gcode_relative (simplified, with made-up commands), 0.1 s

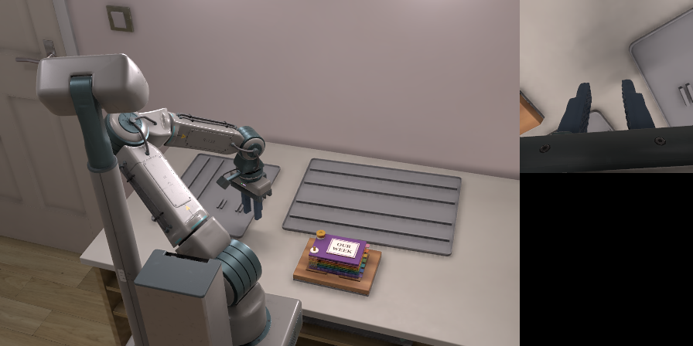R 426 79 106, -1 1 -100, 46 89 1, 31. Base. Camera -898 -452 1285, 75 28 -59, 31 -95 -6

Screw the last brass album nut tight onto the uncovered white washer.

G91 G1 X0.7 Y9.9 Z-2.6 A-0.1 B0.0 C9.4 S31.1
